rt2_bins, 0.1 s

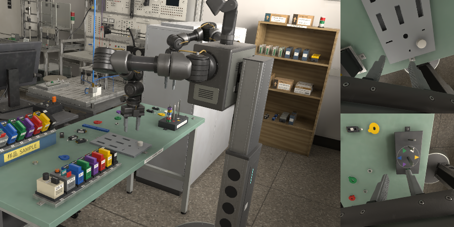R 504 -321 242, 0 0 -100, -97 -24 0, 39. L 416 194 130, 0 0 -100, -49 -87 0, 53. Base. Camera -517 1531 761, 45 -84 -31, -86 -50 9

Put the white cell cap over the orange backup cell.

0 128 128 128 128 128 128 166 128 112 120 129 128 129 133 128 128 128
